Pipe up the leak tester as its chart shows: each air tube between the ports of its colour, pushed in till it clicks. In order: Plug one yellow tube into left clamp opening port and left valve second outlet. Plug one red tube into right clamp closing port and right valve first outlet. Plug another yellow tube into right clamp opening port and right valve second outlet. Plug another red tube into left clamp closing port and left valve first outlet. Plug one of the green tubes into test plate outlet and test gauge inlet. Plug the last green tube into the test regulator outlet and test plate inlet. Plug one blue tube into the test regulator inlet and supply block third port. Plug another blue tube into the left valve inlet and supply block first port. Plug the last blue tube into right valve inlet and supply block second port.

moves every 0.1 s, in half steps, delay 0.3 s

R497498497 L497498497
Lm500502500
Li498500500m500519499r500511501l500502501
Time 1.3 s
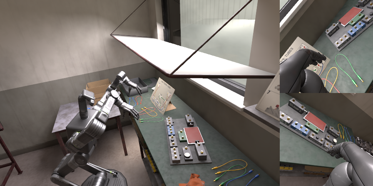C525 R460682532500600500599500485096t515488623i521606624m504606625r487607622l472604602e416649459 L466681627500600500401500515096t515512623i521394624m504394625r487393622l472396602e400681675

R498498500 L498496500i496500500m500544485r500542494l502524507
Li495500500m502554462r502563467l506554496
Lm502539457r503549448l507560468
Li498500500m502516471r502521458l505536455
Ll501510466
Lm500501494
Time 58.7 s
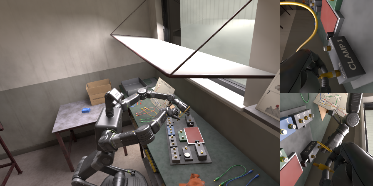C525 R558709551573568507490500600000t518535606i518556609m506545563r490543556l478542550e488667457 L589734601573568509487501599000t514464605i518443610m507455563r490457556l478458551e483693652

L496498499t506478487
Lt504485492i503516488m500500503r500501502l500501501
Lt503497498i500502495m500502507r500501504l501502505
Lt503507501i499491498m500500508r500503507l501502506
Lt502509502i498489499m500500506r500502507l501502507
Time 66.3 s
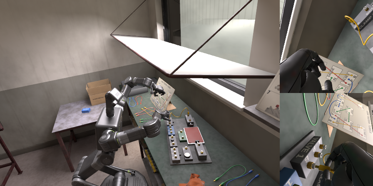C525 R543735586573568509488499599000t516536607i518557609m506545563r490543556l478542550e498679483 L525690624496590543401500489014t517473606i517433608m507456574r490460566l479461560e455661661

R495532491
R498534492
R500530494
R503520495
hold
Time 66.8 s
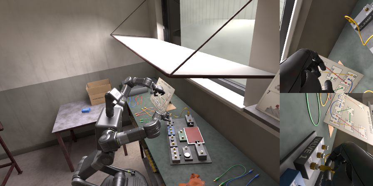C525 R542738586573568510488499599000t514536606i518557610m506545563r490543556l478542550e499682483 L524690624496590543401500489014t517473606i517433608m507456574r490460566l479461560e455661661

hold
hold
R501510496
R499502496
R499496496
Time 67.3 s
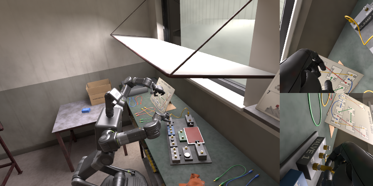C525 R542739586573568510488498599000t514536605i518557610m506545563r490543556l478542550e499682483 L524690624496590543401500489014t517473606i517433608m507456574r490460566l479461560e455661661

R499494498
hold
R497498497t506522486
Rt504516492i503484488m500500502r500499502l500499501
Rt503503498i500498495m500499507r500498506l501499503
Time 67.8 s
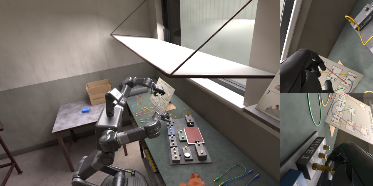C525 R542738586572568509488499599000t515536606i519557610m506545563r490543556l478542550e499681484 L525690624496590543401500489014t517473606i517433608m507456574r490460566l479461560e455661661

Rt503493501i499509498m500499507r500499506l501498508
Rt502491501i498510498m500500506r500498508l501498505
Rt501489503i499510500m500501504r500499507l500499502 L498498499
Rt500496500i500504500m500500502r499499505l500500502
Ri500500501m500500503r499500504l500500502
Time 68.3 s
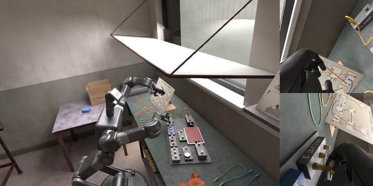C525 R542738585573568509488499599009t517530607i518564607m506544570r490541562l479540557e499681484 L525690624496590543401500489014t517473606i517433608m507456574r490460566l479461560e455661661

Ri500499500
Ri500499500l500500501
hold
Rr500501500
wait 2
R489490491r500501499
R476478482
R461464471r501500499
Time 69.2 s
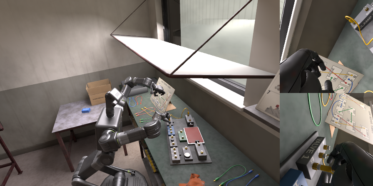C525 R542738585573568509488499599014t517527607i517567608m506544574r490540567l478539559e499681484 L525690624496590543401500489014t517473606i517433608m507456574r490460566l479461560e455661661

R449454464
R435442451
R426432441500502500500e470440444
R430428426498514501500r499500500e464434444
R444432410495528504500e458434445
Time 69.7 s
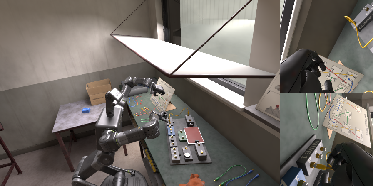C525 R532730578573568509488499599014t517527606i517567608m506544574r491541566l478539559e496674475 L525690624496590543401500489014t517473606i517433608m507456574r490460566l479461560e455661661

R469444393493544506500e457442448
R491452384495554505500e458452451
R503458383497560505500e459458457
R508464386499560504500e461464463
R509468390499560504500e462466469
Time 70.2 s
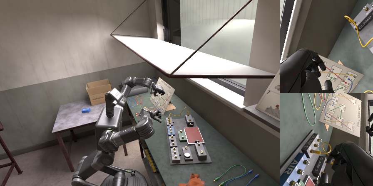C525 R521715555571570489514502599014t517527606i517567608m506544574r490540566l478539559e486660460 L525690624496590543401500489014t517473606i517433608m507456574r490460566l479461560e455661661

R508468392501562504500
R505470397505562503500
R504472395507562502500
R503474396509560504500e469488469
R502474394511560503500e465488464
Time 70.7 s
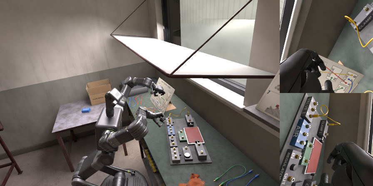C525 R523707527554572457561502579014t517527606i517567608m506544574r490540566l478539559e477653451 L525690624496590543401500489014t517473606i517433608m507456574r490460566l479461560e455661662

R499472390513560503500e464494458
R498470387513560503500e462502452
R498472380516558504500e458510445
R499470374518558503500e453516440
R497466366519556503500e447522436
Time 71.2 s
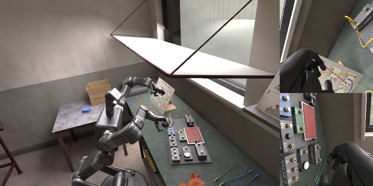C525 R522701500527579445591497540014t517527606i517567608m506544574r490540566l478539559e468652440 L525690624496590543401500489014t517473606i517433608m507456574r490460566l479461560e455661662

R493466367518550503500e445526436
R493468375516542504500e449528443
R492472388513534503500e454528453
R494478408509526504500
R494480427507518502500
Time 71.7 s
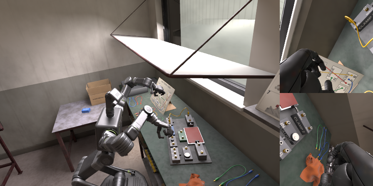C525 R520694469501588452600497497014t517527606i517567608m506544574r490540566l478539559e455657425 L525690624496590543401500489014t517473606i517433608m507456574r490460566l479461560e455661662

R496486449504510501500
R496488464502506499500
R495494481
R496496493
hold
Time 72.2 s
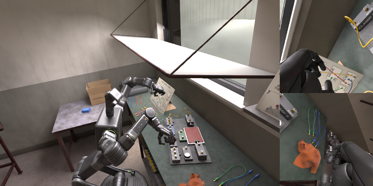C525 R519690452493591458598500482014t517527606i517567608m506544574r490540566l478539559e449663418 L525690623496590543401500489014t517473606i517433608m507456574r490460566l479461560e455661662

hold
hold
hold
R499498502
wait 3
B500500501
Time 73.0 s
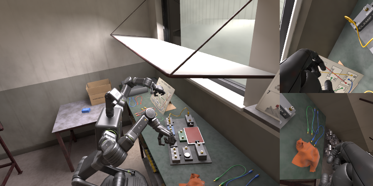C525 R519690451492590458598500482014t517527606i517567608m506544574r490540566l478539559e448663418 L525690624496590543401500489014t517473606i517433608m507456574r490460566l479461560e455661662

B497503510
B492507526
B487512544
B483515557
B481517565
B481517566
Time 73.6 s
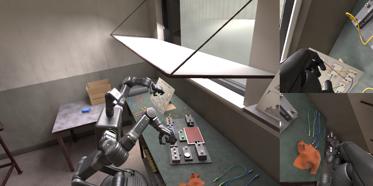C525 R522691458494591458599500487014t517527606i517567608m506544574r490540566l478539559e454663423 L519690630493590543401500484014t517473606i517433608m507456574r490460566l479461560e444661667

B483515560
B486512547
B491507529
hold
hold
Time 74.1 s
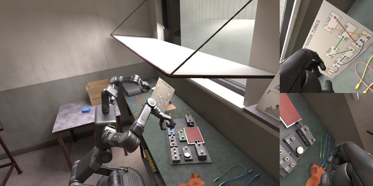C525 R527690495504590457600500509014t517527606i517567608m506544574r490540566l478539559e469663444 L486690663485591540407500463014t517473606i517433608m507456574r490460566l479461560e406661680

hold
hold
hold
hold
hold
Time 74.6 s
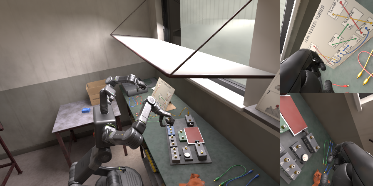C525 R527690499505590458599500512014t517527606i517567608m506544574r490540566l478539559e470663446 L481690665483590540408500460014t517473606i517433608m507456574r490460566l479461560e403661681

hold
hold
E512500
E538500
E572500
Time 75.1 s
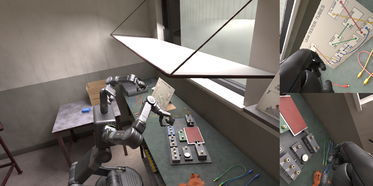C525 R527690500505590458599500512014t517527606i517567608m506544574r490540566l478539559e470663446 L481690666483590539408500460014t517473606i517433608m507456574r490460566l479461560e403661681

E603500
E619500
E618500
E597500
E563500
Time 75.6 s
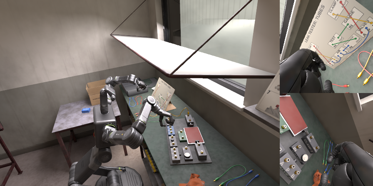C525 R527690500505590458599500512014t517527606i517567608m506544574r490540566l478539559e470663446 L481690666483590539408500460014t517473606i517433608m507456574r490460566l479461560e403661681

hold
hold
hold
hold
hold
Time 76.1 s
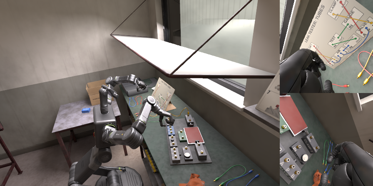C525 R527690500505590458599500512014t517527606i517567608m506544574r490540566l478539559e470663446 L481690666483590539408500460014t517473606i517433608m507456574r490460566l479461560e403661681

hold
L496506499499504504500
L493518499496508510500
L491530497492514517500
L490536499490518523500
L490544499487524529500
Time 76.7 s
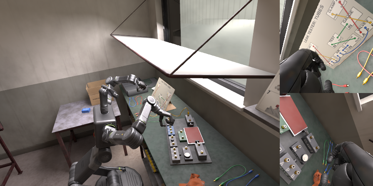C525 R527690500505590458599500512014t517527606i517567608m506544574r490540566l478539559e470663446 L481692666481590539407497462014t517473606i517433608m507456574r490460566l479461560e403662681

L489548500486530533500
L489550500481534535500
L486550501479536535500
L486550501474538534500
L485546502473538529500e505520507
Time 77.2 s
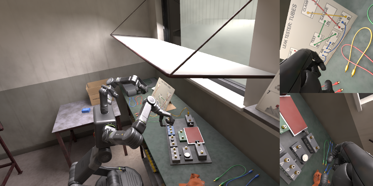C525 R527690500505590458599500512014t517527606i517567608m506544574r490540566l478539559e470663446 L478703665467588534406470485014t517473606i517433608m507456574r490460566l479461560e404667683

L485544505471540528500e502520507
L483542506470540524500
L482540508467540521500
L482538508465540517500
L480538506464540513500
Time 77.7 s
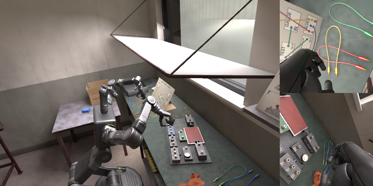C525 R527690500505590458599500512014t517527606i517567608m506544574r490540566l478539559e470663446 L474715666454585528418448525014t517473606i517433608m507456574r490460566l479461560e405673686

L482540505462540509500
L480542504459540506500
L482546499458538502500
L483550495457536496500
L484554494457534490500e488532510
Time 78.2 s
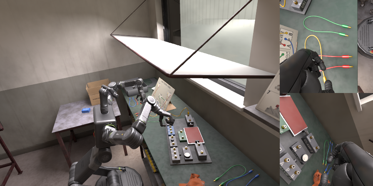C525 R527690500505590458599500512014t517527606i517567608m506544574r490540566l478539559e470663446 L470724667453586518437453562014t517473606i517433608m507456574r490460566l479461560e405680688

L484554494460528487500e486530506
L487552493464522486500e485526505
L490548496470516486500e487528505
L493542496477512487500
L494536497487508491500
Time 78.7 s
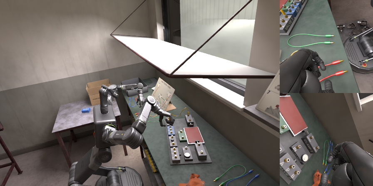C525 R527690500505590458599500512014t517527606i517567608m506544574r490540566l478539559e470663446 L467739665462592497459486590014t517473606i517433608m507456574r490460566l479461560e402689690

L499526499493504493500
L499514499
hold
hold
hold
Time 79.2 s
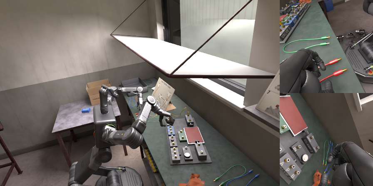C525 R527690500505590458599500512014t517527606i517567608m506544574r490540566l478539559e470663446 L466747665468594487464500593014t517473606i517433608m507456574r490460566l479461560e400694690

L493500493500502500500
L484504488
L480512484500502500500
L479518481500502500500
L482522484
L487524488500502500500
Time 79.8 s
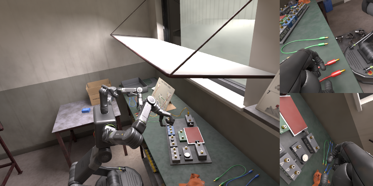C525 R527690500505590458599500512014t517527606i517567608m506544574r490540566l478539559e470663446 L464748663468594488465500594014t517473606i517433608m507456574r490460566l479461560e399694691

L491524492
L494522495
L496516499
L496512499
L496508502
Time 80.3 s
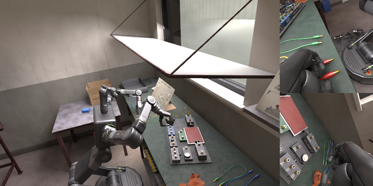C525 R527690500505590458599500512014t517527606i517567608m506544574r490540566l478539559e470663446 L461755660468594488467500594014t517473606i517433608m507456574r490460566l479461560e397696691

L496506504
L496502507
L496502507t500497500i500503500
Lt500495500i500505500
Li501505500
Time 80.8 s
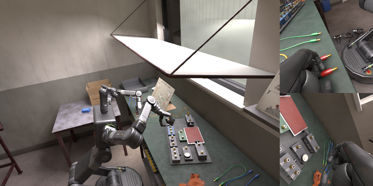C525 R527690500505590458599500512014t517527606i517567608m506544574r490540566l478539559e470663446 L461758661468594488466500594014t517473606i517433608m507456574r490460566l479461560e396697691

L499502499i501505500
Li501505500
L499504499t499498500i500505500
Lt499497500i500505500
Lt499497500i500502500
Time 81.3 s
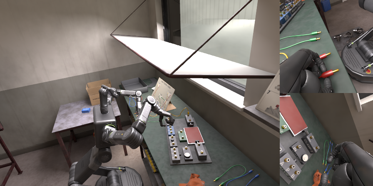C525 R527690500505590458599500512014t517527606i517567608m506544574r490540566l478539559e470663446 L460758662468594488466500594005t518468606i518440608m507456574r490460566l479461560e396697691

L499506499t500494498i501506497m500500499r500500498l500500499
Lt502486493i503513492m500500497r500500497l500500497
Lt502480488i504519487r500500497
L497496497t502481489i504518488m500500497r500500497l501500497
L497486497t502480489i504519488m500500497r500500497
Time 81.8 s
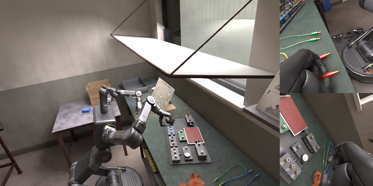C525 R527690500505590458599500512014t517527606i517567608m506544574r490540566l478539559e470663446 L460758662468594488466500594001t518466605i519444607m507456572r490460565l479461558e396697691

L497476497m500500497r500500497l501499498
L499470499t501484491i503516491m500500497r500500497l500500498
L499464499t501488493i502512493m500500497l500500498e497486500
L499462499t500491495i501509495m500500497r500499497l500500498
L499474499i501509495m500500497l500499498
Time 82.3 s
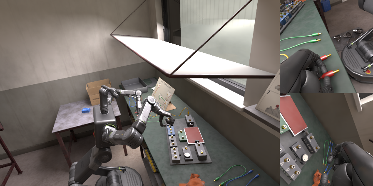C525 R527690500505590458599500512014t517527606i517567608m506544574r490540566l478539559e470663446 L460755662468594488466500594000t518465606i519444607m507456568r490460560l479460554e396696691

L499488499t501491495m500500497r500499498
hold
Lm500499499r499499499l500499499
hold
L499490499
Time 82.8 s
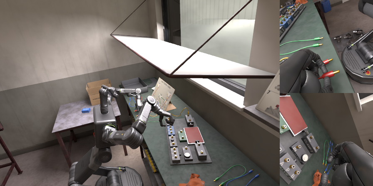C525 R527690500505590458599500512014t517527606i517567608m506544574r490540566l478539559e470663446 L460750662468594488466500594001t518465606i519444608m507456563r490459557l479459552e395695691

L501476499r500499499l500499500
L506454500
L508436500
L508416500507500495500
L510398498517500488500
R495500506 L511382494525500479500t501490494i501510494e494466495
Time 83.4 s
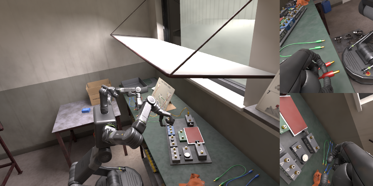C525 R527690500505590458599500512014t517527606i517567608m506544574r490540566l478539559e470663446 L462742662468594488466500594001t518466606i519444608m507455563r490457556l478458551e396693691

R491502519 L512372492530498473500t502487493i502512493e491460495
R486508539 L512368492536496468500t502485492i503514492e493456493
R482514557 L512372492537492463500t502488493i503512493
R476518579497496500500 L511376491537492460500t502485492i503514492
R471522599493488499500e532462568 L510378490535492459500t502486492i503513492r500499499
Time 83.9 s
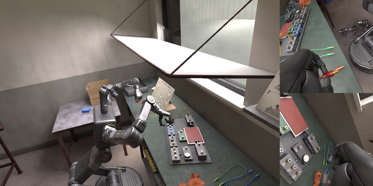C525 R526691504505590458599500512014t517527606i517567608m506544574r490540566l478539559e471662449 L465714662486599509464487592001t518465606i519444608m507455563r490457556l478458551e394685690

R467524609489474498500e531462575 L510382490532492456500t501490494i502510494m500500499l500500499
R465526612484460496500e530468577 L511384488528492452500t501491495i502509495
R467524606481450496500e528480573 L511386488525494450500
R470522597480446495500e524484566 L512382487522496447500m500500501l501500500
R472520589481444496500e519490556 L513382483519498447500e501482493
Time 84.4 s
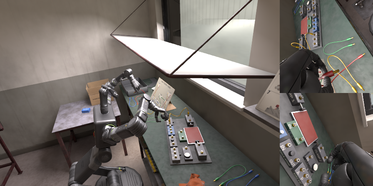C525 R520696528514587452596500528014t517527606i517567608m506544574r490540566l478539559e479654465 L470684661519591536450477584001t518465606i519444608m507455562r490457555l478458550e392676688

R475518583483444495500e514492546 L515378481515500446500
R477516577486444495500 L518378478509502449500t501490495i501510494
R480514572488446492500 L520376475505504453500t502487493i502512492e521480492
R483512569490444490500 L526382464503504465500t502485492i503514491
R484512567491444492500 L533388446502504477500t502483490i503515490
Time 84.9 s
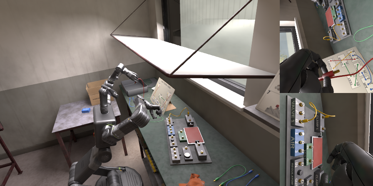C525 R514701551541577451573505568014t517527606i517567608m506544574r490540566l478539559e484651479 L475654658555568549441490580001t518465606i519444608m507455563r490457555l478458550e392671686

R484510567493444490500 L538414424t502481488i504517488
R483510566495444487500e513512512 L543454398501500496500t502480487i504519487
R480508566499444486500e510512510 L543490389
R476506567499444486500 L540504395t502482489i504517488
R467506571502444483500 L532498412t502486492i503514491m500500499e534464463
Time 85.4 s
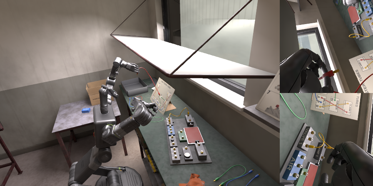C525 R511704569566569471534507594014t517527606i517567608m506544574r490540566l478539559e487653485 L484631643567557548442500581000t518465606i519444607m507455563r490457555l478458550e405657678

R463506575505444483500 L524484433t501490495i502510494e527464465
R455508578508446480500 L514474450t501492496i502509495e519468468
R448508583511446480500 L503474465
R441510593511452480500 L499484477t501491495
R442508604511462483500 L497490489
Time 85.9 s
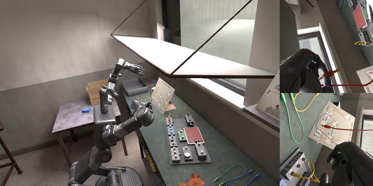C525 R505706587580560504492504600014t517527606i517567608m506544574r490540566l478539559e490657487 L492630625567556548442500581001t518465606i519444608m507455562r490457555l478458550e412650671

R455506608508476488500e514522597
R480504604504488496500e504512593
R507502586503496500500e496506575
R531500564 L498498496
R540500540
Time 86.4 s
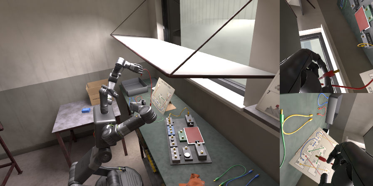C525 R493708616581547534461501592014t517527606i517567608m506544574r490540566l478539559e495664508 L492627621567556548442500581001t518465606i520444608m507455562r490457555l478458550e414646667

R538498521
R523498508
R510496501
hold
hold
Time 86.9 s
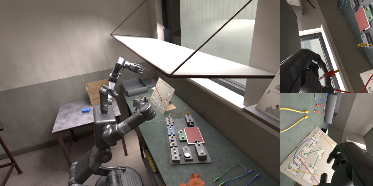C525 R500709626581547534461500592014t517527606i517567608m506544574r490540566l478539559e495665515 L493627621567556548442500581001t518465606i520444608m507455562r490457555l478458550e414646667

hold
hold
hold
hold
R498498496
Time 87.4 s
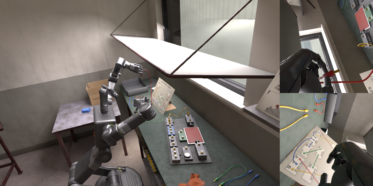C525 R501708626581547534461500592014t517527606i517567608m506544574r490540566l478539559e495666515 L492627621567556548442500581001t518465606i520444608m507455562r490457555l478458550e414646667

hold
hold
hold
hold
hold
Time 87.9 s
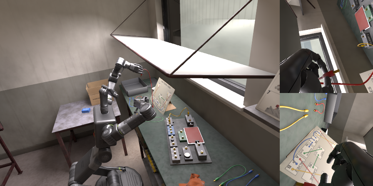C525 R501708626581547534461500592014t517527606i517567608m506544574r490540566l478539559e495666515 L492627621567556548442500581001t518465606i520444608m507455562r490457555l478458550e414646667

hold
hold
hold
hold
hold
